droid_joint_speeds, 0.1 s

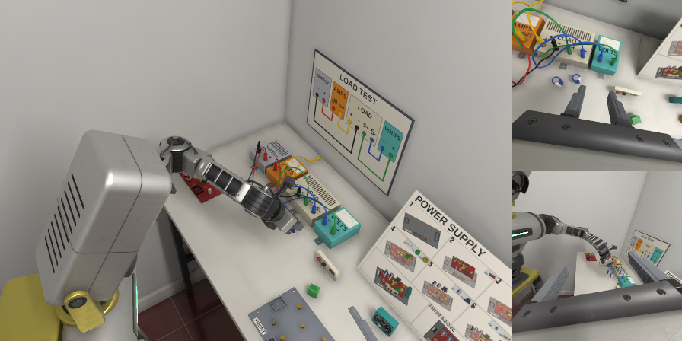R joints 51 36 -13 93 -49 87 -68, 424 -140 1271, -17 98 -7, 90 18 40, 110. L joints 64 58 -70 115 41 -85 -103, 509 288 1003, 56 22 -80, 38 -93 0, 40. Torso joints 474. Base. Camera 253 -402 1961, 14 68 -72, 98 -20 0

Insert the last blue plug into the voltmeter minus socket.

done
